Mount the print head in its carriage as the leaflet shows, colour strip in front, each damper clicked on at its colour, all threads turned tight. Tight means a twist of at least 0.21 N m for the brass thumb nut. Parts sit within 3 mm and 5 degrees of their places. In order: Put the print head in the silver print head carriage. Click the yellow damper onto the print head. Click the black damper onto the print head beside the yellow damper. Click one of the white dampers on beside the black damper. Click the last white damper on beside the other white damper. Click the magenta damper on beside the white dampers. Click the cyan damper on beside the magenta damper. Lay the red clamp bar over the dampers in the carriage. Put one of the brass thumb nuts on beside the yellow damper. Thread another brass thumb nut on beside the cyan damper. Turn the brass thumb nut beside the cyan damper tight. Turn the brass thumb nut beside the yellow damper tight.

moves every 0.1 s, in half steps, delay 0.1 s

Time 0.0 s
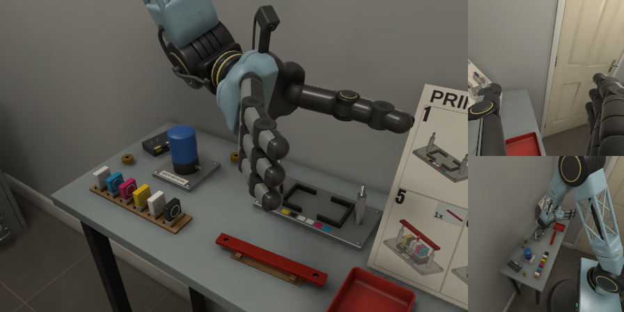C535 R526561338555507417417493444152t500408676i530590678m500590678r470590678e441451382

hold
R491504516t500503500i500497500m500497500r500497500
R479510540502500499500t500507500i500493500m500493500r500493500
R463516569509500498500t500510500i500490500m500490500r500490500
R451520590515502498500t500510499i500490499m500490499r500490499
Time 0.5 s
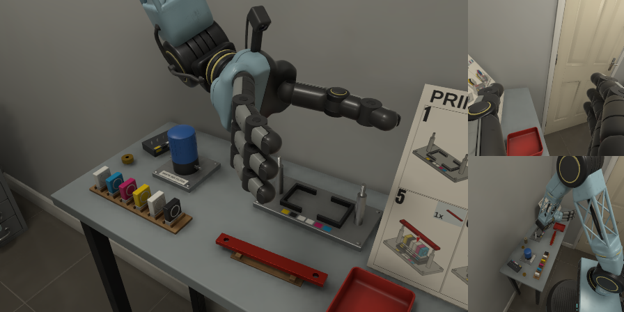C535 R520564349555510417417496444141t500416677i530581679m500581679r470581679e439451385

R444522601524504496500t500509499i500490499m500490499r500490499
R443522605535506495500t500507500i500490500m500490500r500490500
R443522605545508494500t500507500i500490500m500490500r500490500
R443522605554512492500t500507500i500489500m500489500r500489500
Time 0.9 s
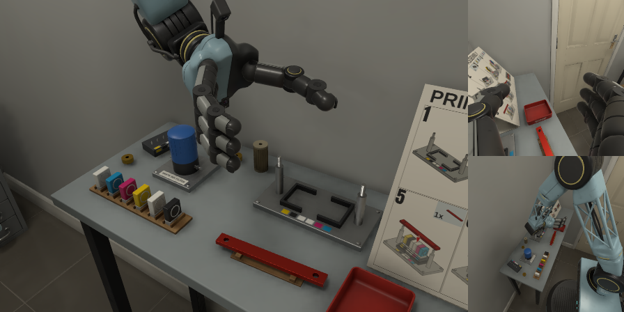C535 R507569371553530421415515449119t500425676i530568678m500568678r470568678e430448387

R442522607560516491500t500507500i500489500m500489500r500489500
R443522605562520494500t500508499i500489500m500489500r500489500
R443520605561524496500t500508499i500489500m500489500r500489500
R445520605561526498500t500509499i500495500m500495500r500495500
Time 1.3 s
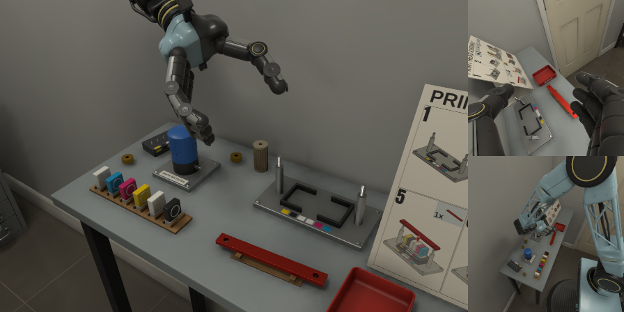C535 R494575394544560433411537475097t500434676i530555678m500555678r470555678e422442383

R445522605560530500500t500509500i500495500m500495500r500495500
R445524603558532501500t500510500
R447526604555534502500t500501500i500498500m500498500r500498500
R446530601554538506500t500509500i500493500m500493500r500493500
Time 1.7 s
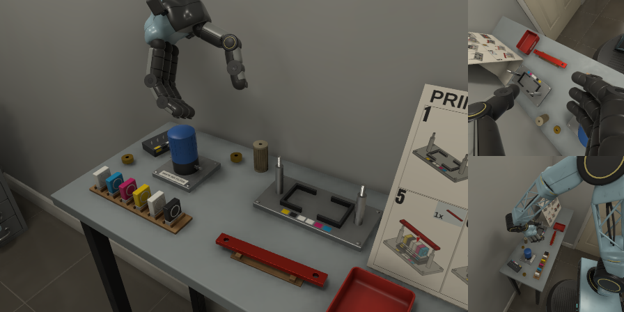C535 R481581417530583454409540513087t500442676i530552678m500552678r470552678e418440380

R446534601553540510500t500501500i500499500m500499500r500499500
R448538600553540512500t500504500e516502488
R448542600550540515500t500502500
R450548594547542517500
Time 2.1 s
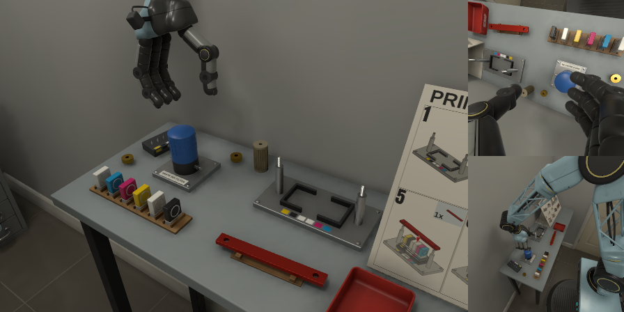C535 R471588436514596476415524547082t500445676i530550678m500550678r470550678e420440380

R452556595541538517500
R453566589535532518500e558530514
R460578580527526516500e584544512
R468588566520520512500e600558513
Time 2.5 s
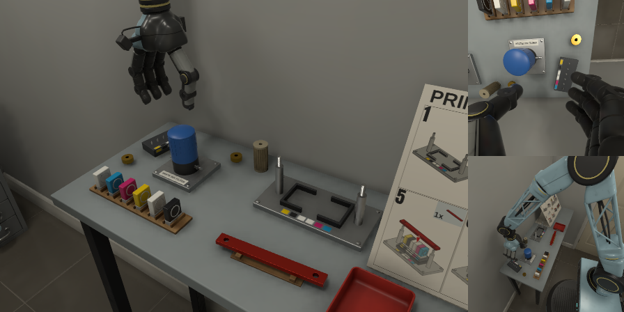C535 R459605457499600499429500571081t500446676i530551678m500551678r470551678e431447384

R477584548514512508500e594562511
R486572527e577554506
R494548509505502503500e551536503
R498522501e523516498
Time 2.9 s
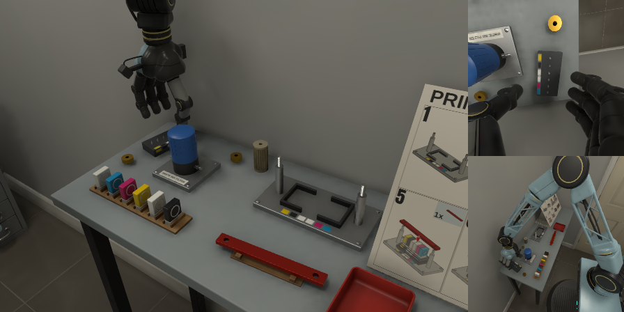C535 R456618462496600504432494573081t500446676i530551678m500551678r470551678e447458387

R500504500e507502496
hold
hold
hold
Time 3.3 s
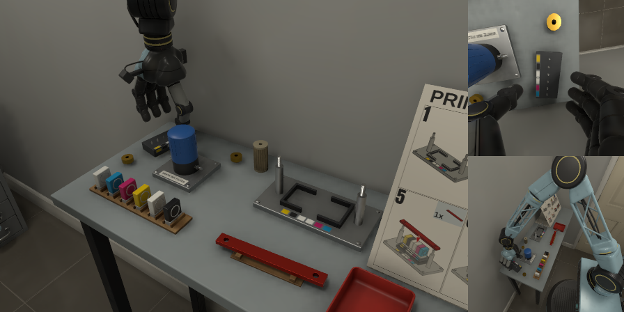C535 R456618462496600504432494573081t500446676i530551678m500551678r470551678e448459387

R488530499t500502500i500498500m500498500r500498500e516518509
R480558497t500505500i500495500m500495500r500495500e524534525
R484562498e518534532
R492544500501498498500t500505500i500495500m500495500r500495500e510524525
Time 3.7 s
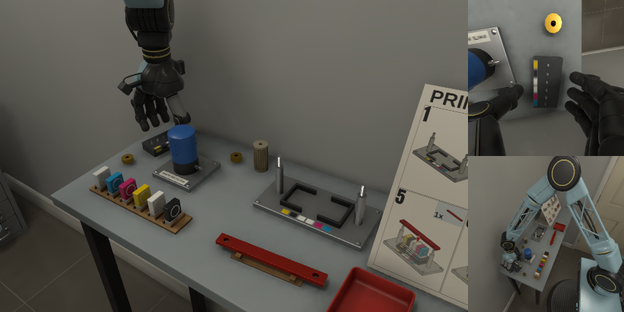C535 R453627462495600504432494573074t500450676i530547678m500547678r470547678e452464391

R496522499t500505500i500495500m500495500r500495500e504512516
Rt500505500i500495500m500495500r500495500e500504506
Rt500505500i500495500m500495500r500495500
Rt500505500i500495500m500495500r500495500
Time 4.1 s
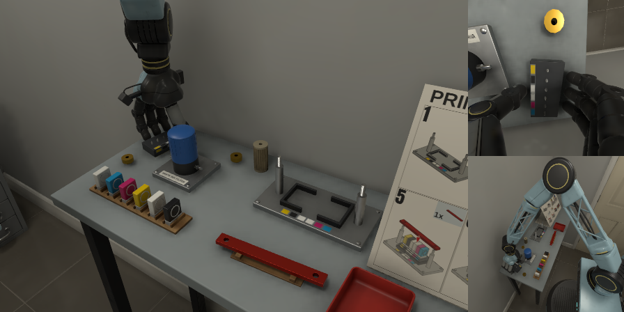C535 R453630462496600504432494573062t500455676i530541678m500541678r470541678e452465393

Rt500505500i500495500m500495500r500495500
Rt500505500i500495500m500495500r500495500
Rt500505500i500495500m500495500r500495500
Rt500505500i500495500m500495500r500495500
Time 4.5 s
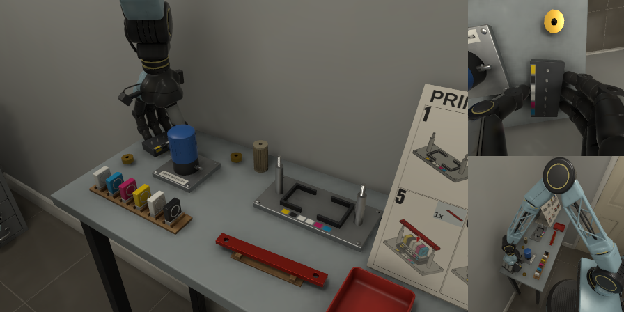C535 R453630462496600504432494573053t500460676i530536678m500536678r470536678e452465393

Rt500501500i500495500m500495500r500495500
Rt500505499i500498499m500498499r500498499
Rt500515496i500494498m500494498r500494498
Rt500525493i500490497m500490497r500490497
R500500500t500526492i500488497m500488497r500488497
Rt500526492i500487497m500487497r500487497
R500494500i500486497
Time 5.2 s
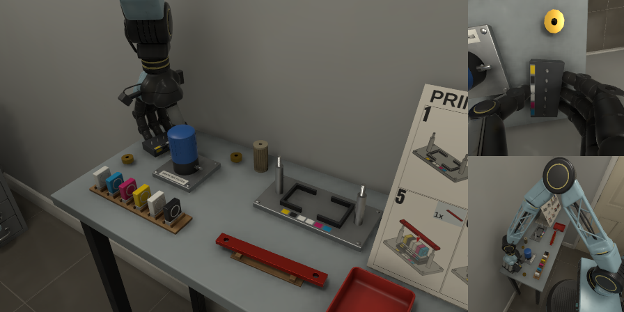C535 R453630462496600504432494573048t500463675i530534678m500534678r470534678e452465393

R502472499m500486497
R505444495500502500500
R516418486500506500500
R532404473500512500500
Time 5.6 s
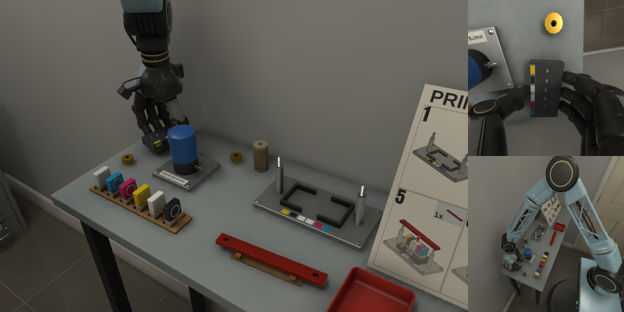C535 R454622461496600504433494574048t500463675i530534678m500534678r470534678e450459386

R553408456499520502500
R567418444498528501500
R579432436498536499500
R585444432498542499500
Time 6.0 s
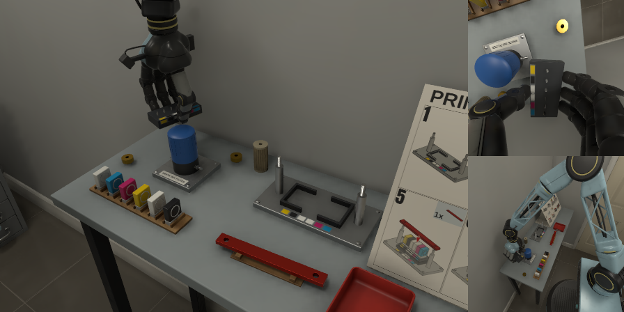C535 R468602450498600505449495586048t500463675i530534678m500534678r470534678e445449370

R590456427500546500500
R593464426500546500500
R593468426498546499500
R593472426498544499500
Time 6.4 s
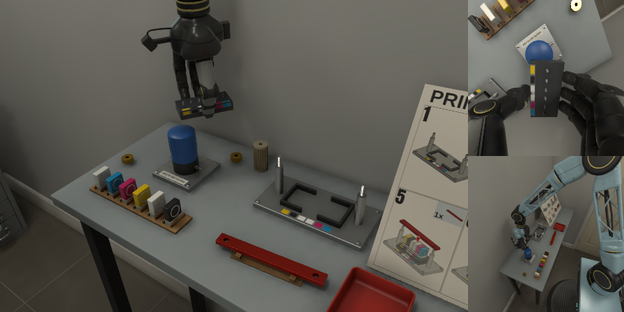C535 R485594436499600505477495597048t500463675i530534678m500534678r470534678e442445359

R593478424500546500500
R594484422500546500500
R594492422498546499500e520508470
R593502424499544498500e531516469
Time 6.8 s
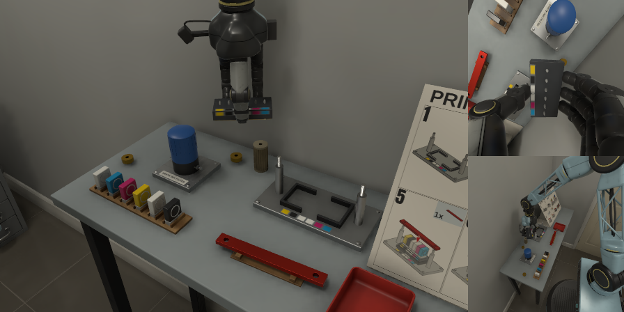C535 R506590419500600505511495599048t500463675i530534678m500534678r470534678e445445353

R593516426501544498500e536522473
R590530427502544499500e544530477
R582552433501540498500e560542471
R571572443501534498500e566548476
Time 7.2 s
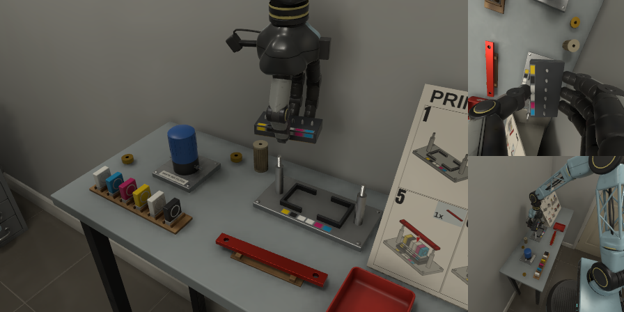C535 R526595404502600505543494590034t500471673i530528677m500528677r470529677e455452346

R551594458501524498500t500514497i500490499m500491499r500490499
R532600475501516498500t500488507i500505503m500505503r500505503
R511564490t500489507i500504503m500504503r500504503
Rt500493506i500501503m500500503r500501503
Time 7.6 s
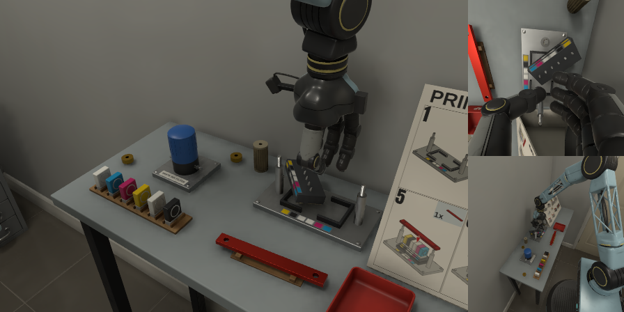C535 R536614396503600505558494581016t500483672i530522677m500522677r470522677e467462346

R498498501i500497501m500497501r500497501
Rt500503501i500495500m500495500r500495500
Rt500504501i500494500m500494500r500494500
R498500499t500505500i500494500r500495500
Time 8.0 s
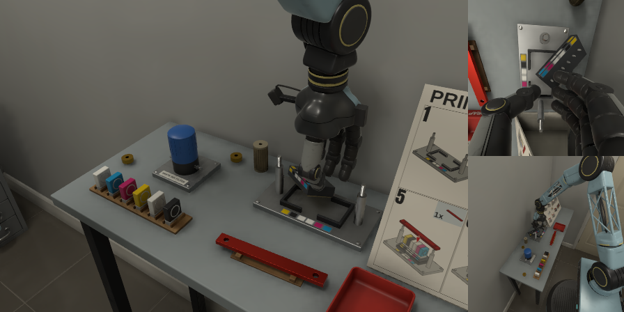C535 R536614396504600505558494582017t500480676i530520678m500520678r470520678e467462347

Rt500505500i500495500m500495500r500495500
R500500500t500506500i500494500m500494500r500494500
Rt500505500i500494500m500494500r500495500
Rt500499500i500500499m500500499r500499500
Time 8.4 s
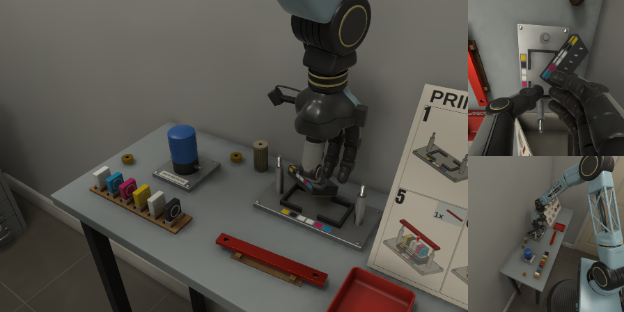C535 R536614396504600505557494582004t500485676i530513678m500513678r470514678e467462347

R500482500500496500500t500494500i500506500m500506500r500505500
R500456500499488502500t500490500i500510500m500510500r500509500
R500446500499470502500t500489500i500511500m500511500r500511500
R501454504501450504500t500488500i500511500m500511500r500511500
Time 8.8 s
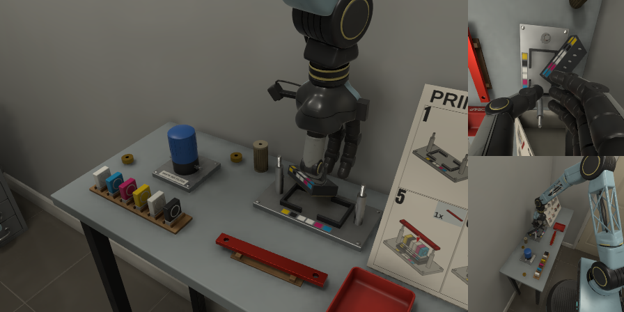C535 R536608396503600505552494585015t500480676i530518678m500518678r470518678e464459344

R503468505501440504500t500488500i500512500m500512500r500511500
R501476504503434505500t500488500i500512500m500512500r500512500e517516453
R497484510502434507500t500488500i500512500m500512500r500512500e533534432
R500494515505434505500t500488500i500511500m500511500r500512500e547554417
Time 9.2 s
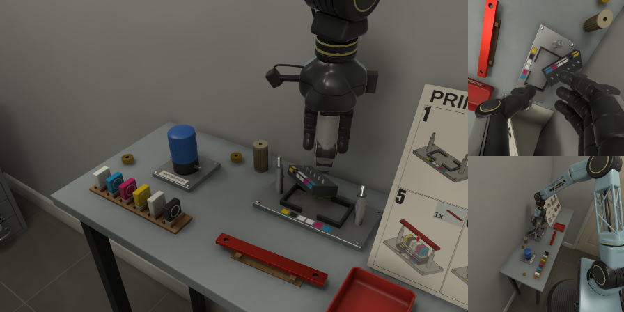C535 R536601397496600506502494600046t500465676i530534678m500534678r470534678e468463333

R502506517507434506500t500489500i500510500m500510500r500510500e551568420
R500514515507434504500e547566442
R500520515507436504500e539558463
R500522515509436505500e536554473
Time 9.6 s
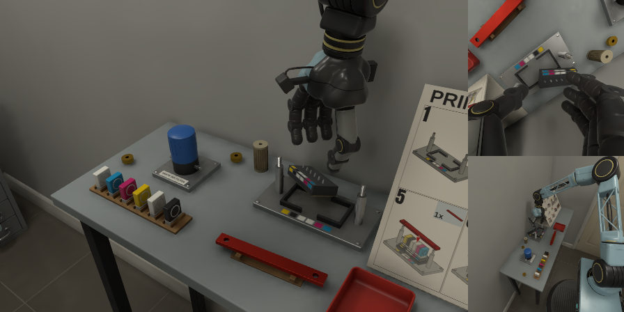C535 R536603400491599507460489591065t500455676i530543678m500543678r470543678e478476320

R499522510509434505500e534554474
R500522508510434503500
R499522512512436503500
R499522512514436504500
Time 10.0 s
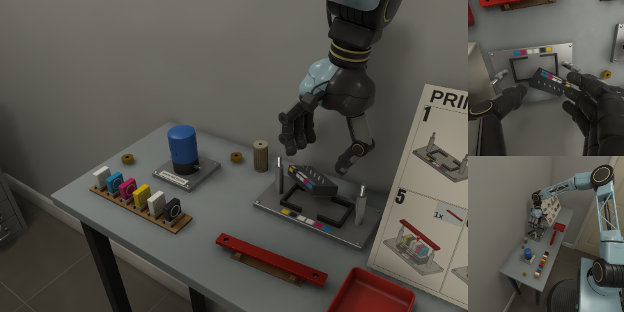C535 R536607403484598508422482560066t500454676i530544678m500544678r470544678e485487315

R501522511514436502500
R500524508514436502500
R499526512516438502500
R498530514516440502500
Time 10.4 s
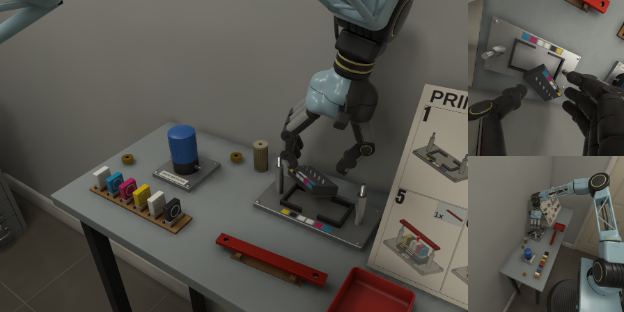C535 R536612405478597509404476515066t500454676i530544678m500544678r470544678e490500312

R499536512512454501500
R499542512508470500500
R498534508504486499500
R499514502502496501500
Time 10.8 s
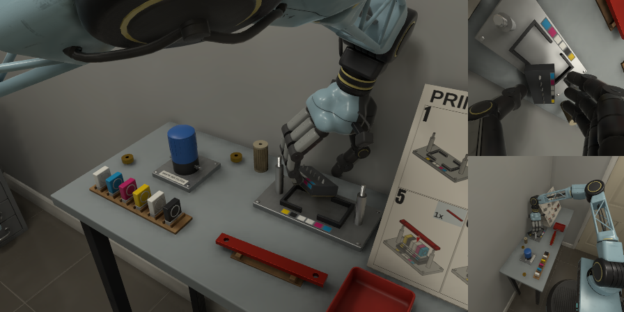C535 R535620407474596510405475483066t500454676i530544678m500544678r470544678e494509312

R500500500
hold
hold
R500504500
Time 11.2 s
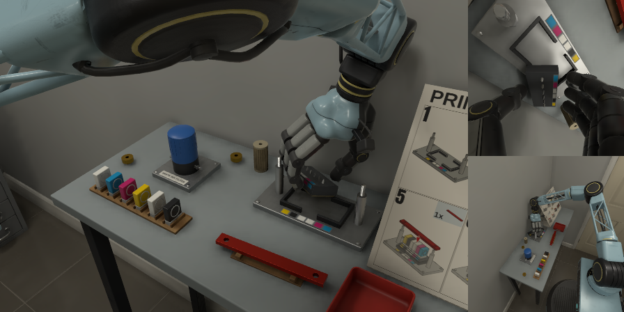C535 R535621408473596510405475483066t500454676i530544678m500544678r470544678e494510312

R500508500
R500510500
R498510499
R498512499
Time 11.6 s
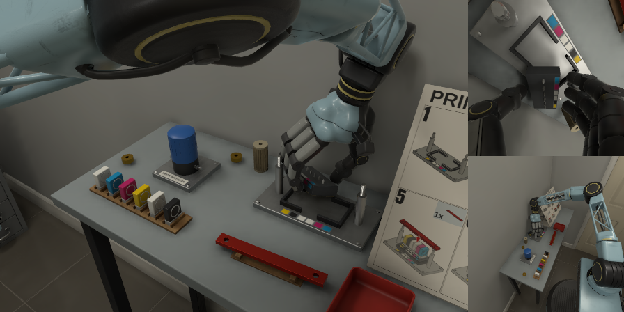C535 R535624407473596510405475483066t500454676i530544678m500544678r470544678e495511312

R500512500
R500510500
R500510500
R500508500
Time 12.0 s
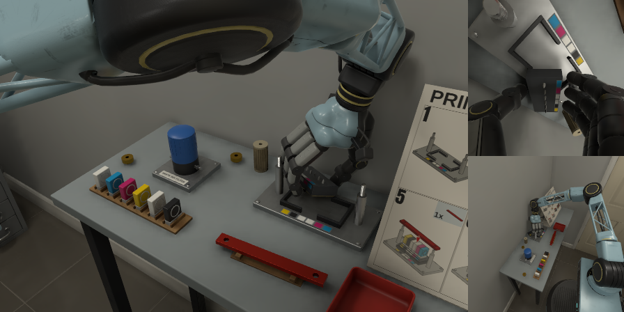C535 R535626407473596510405475483066t500454676i530544678m500544678r470544678e495512312

R500506500
hold
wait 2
Rt500516501m500491501r500491501
Rt500513502m500494502r500494502
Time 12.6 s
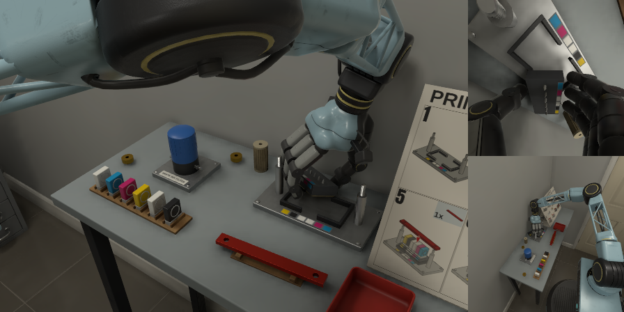C535 R535627407473596510405475483066t500455676i530544678m500544678r470544678e495512312

Rt500513502m500494502r500494502
Rt500513501m500493502r500494502
Rt500514500m500494502r500494502
Rt500516499m500494502r500493502
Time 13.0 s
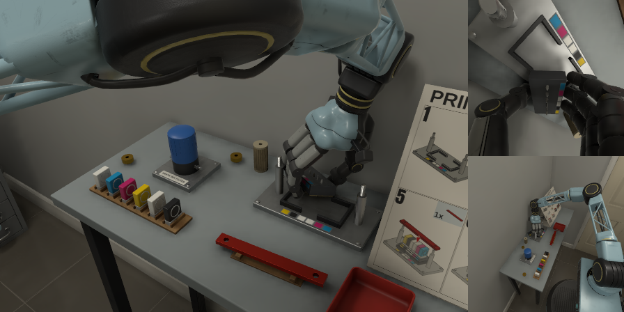C535 R535626407473596510405475483050t500466679i530544678m500539681r470540681e495512312

Rt500516498m500491500r500491500
Rt500514498m500489499r500489499
Rm500488499
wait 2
R500494500
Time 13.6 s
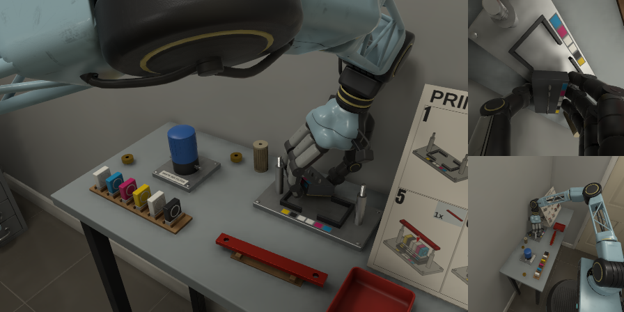C535 R535626407473596510405475483049t500468681i530544678m500540683r470540683e495512312

R500486500
R502480499502500499500
R504478493505496497500
R509482484509490496500e492504467
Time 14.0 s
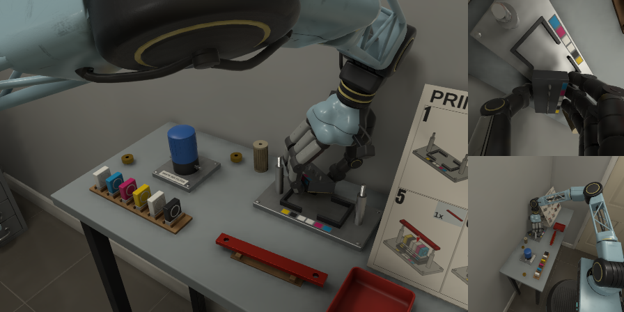C535 R536623407474596511405477481049t500468681i530544678m500540683r470540683e494510310

R511488476512486495500e492512454
R511496468516482494500e488516443
R507498467519480493500
R503498466521480491500
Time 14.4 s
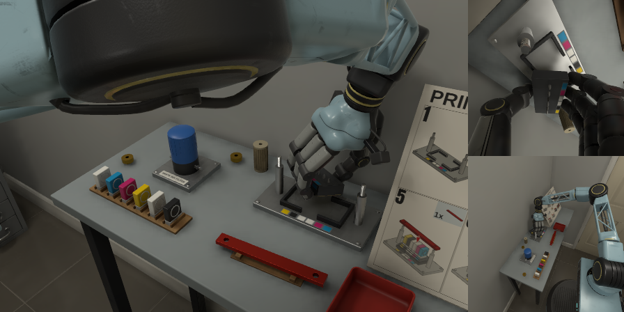C535 R538621401477595519407484467049t500468681i530544678m500540683r470540683e492513299

R499498465521480491500
R491502462519480493500
R487504463519480493500
R486504469516482494500
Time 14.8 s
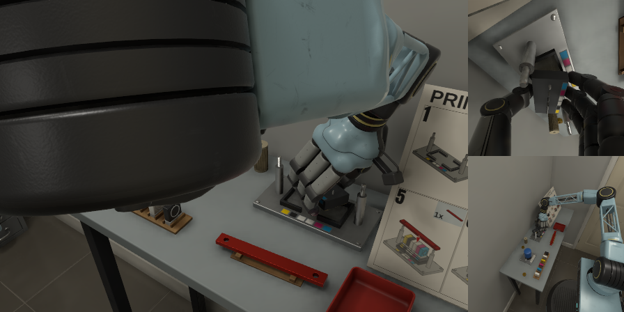C535 R537621393479593529413496451049t500468681i530544678m500540683r470540683e488518285

R486506475514486495500
R493508486509492498500
R496506493504496499500
R497504497
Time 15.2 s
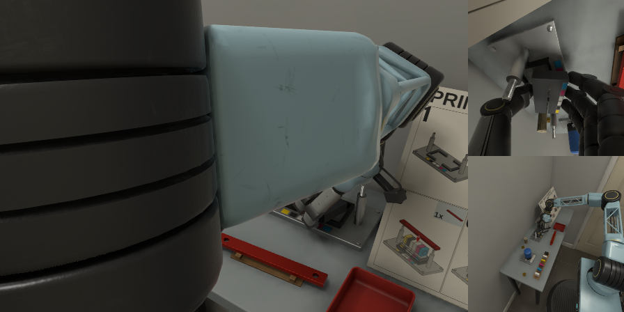C535 R535623390479592534417502445049t500468681i530544678m500540683r470540683e485522278

hold
hold
hold
hold
R500502500498500499500
